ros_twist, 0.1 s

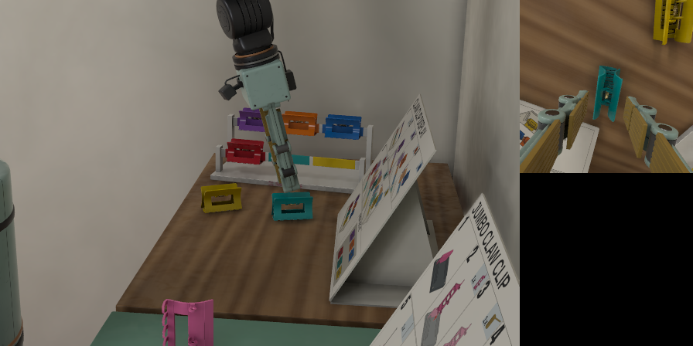R 532 -511 874, 7 -25 -96, 96 28 0, 52. Camera -1140 -656 1386, 95 11 -29, 12 -99 1

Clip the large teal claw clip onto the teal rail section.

twist: {linear: {x: 0.010, y: -0.018, z: -0.061}, angular: {x: 0.00, y: 0.00, z: 0.00}}
gripper: {position: 0.052}
